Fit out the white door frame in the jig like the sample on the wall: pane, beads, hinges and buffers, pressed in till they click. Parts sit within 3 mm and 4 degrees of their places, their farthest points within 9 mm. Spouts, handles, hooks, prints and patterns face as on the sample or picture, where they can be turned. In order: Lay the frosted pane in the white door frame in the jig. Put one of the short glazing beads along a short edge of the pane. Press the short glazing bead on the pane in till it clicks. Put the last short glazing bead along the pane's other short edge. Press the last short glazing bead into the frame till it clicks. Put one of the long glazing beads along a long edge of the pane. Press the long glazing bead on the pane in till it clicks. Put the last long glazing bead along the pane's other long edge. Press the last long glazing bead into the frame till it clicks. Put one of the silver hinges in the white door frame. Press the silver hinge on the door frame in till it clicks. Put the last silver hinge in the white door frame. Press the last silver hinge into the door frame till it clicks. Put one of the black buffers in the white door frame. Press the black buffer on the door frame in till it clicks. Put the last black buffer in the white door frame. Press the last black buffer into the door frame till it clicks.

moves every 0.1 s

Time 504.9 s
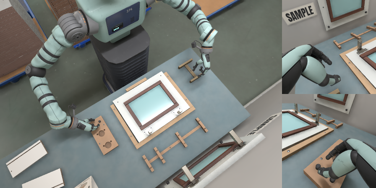C570 R440742297537584540574499433015t513520605i513559605m506537563e368701356 L580719362458587473446500584019t512483605i513439605m506463562e584709463

R507511507
R505510506
R503508504t500504500i500497500
R502505503t499506500i500494500
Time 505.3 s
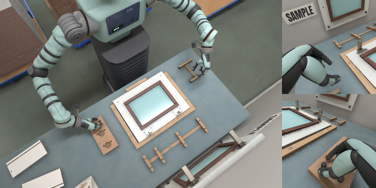C570 R442747299536584541574501433015t513521605i513558605m506537563e369703357 L580719362458587473446500584019t512483605i513439605m506463562e584709463

R501502502
Rt499505500i500494500
Rt500505500i501494500
Rt500506500i501494500
